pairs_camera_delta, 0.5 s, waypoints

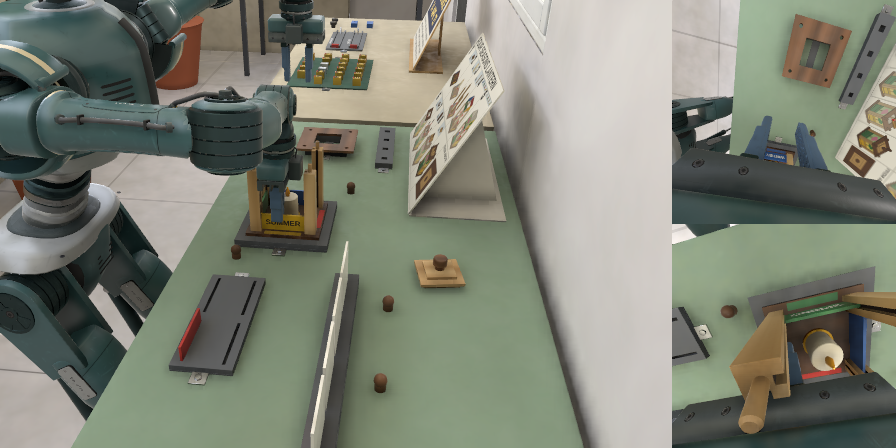R -106 -19 1150, -2 86 51, 11 -50 86, 3. L -81 -315 1340, -1 86 51, 99 6 -9, 34. Base. Camera 621, 1 -86 -51

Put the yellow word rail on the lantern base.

R: position x=+0 y=+1 z=+1 rotation rx=+0.0 ry=+0.2 rz=-0.2 grip=+15 | L: position x=+0 y=+0 z=+0 rotation rx=+0.0 ry=+0.0 rz=+0.1 | base forward=+0 left=+0 turn_left=+0.0
